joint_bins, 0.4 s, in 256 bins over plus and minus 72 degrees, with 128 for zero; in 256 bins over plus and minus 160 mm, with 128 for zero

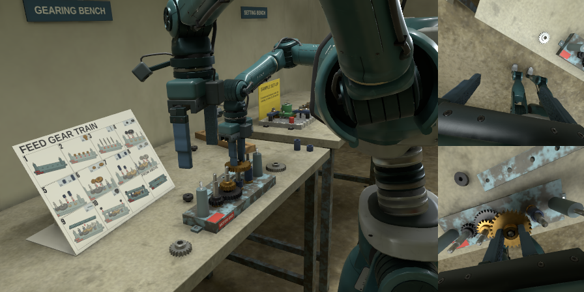R joints 95 46 -108 117 -94 75 -89, 391 -172 125, 0 0 -100, -34 -94 0, 27. L joints -14 129 27 129 -55 74 -132, 325 261 307, 0 0 -100, 0 -100 0, 110. Torso joints 483. Base. Camera 97 792 492, 32 -90 -30, -94 -32 -6

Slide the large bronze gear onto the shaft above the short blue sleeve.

125 127 127 127 124 125 132 1 128 128 128 128 128 128 128 255 128 128 128 128
